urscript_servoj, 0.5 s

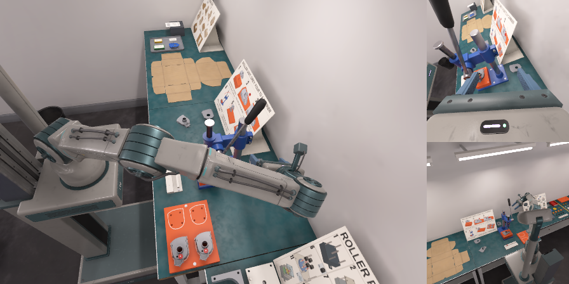R joints 40 61 23 48 31 96 80, 664 -174 315, 6 83 -56, 96 -20 -20, 87. Torso joints 599. Camera 398 -526 888, 16 62 -77, 98 -22 2
servoj([0.7019, 1.0644, 0.4039, 0.8445, 0.5474, 1.6683, 1.4002])
rq_move(53)
set_torso([0.599])

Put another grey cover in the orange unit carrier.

servoj([0.6385, 1.1493, 0.4225, 1.0484, 0.5937, 1.2939, 1.1841])
rq_move(39)
